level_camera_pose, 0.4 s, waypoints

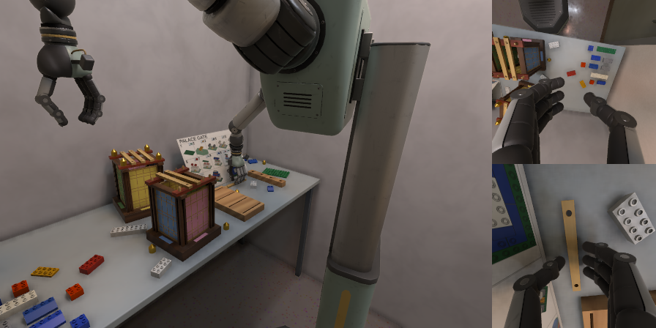R -34 574 1307, 1 100 -1, 75 -2 -66, 26, tips 0 -23 145, 23 22 146, 0 21 146, -23 21 146. L -378 112 566, 0 100 1, -57 0 -82, 31, tips 0 25 145, 23 -23 147, 0 -23 147, -23 -24 147. Base. Camera 604, 1 34 94, 100 -4 0
R492644577501600499575498434026t500500500i500500500m500500500r500500500 L405528391500600501443500418031t500500500i500500500m500500500r500500500 B500500500

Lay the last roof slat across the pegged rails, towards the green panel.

R492647577501600499575499434026i500499500 L405528391500600501443500418030t500501500i500501500m500501500
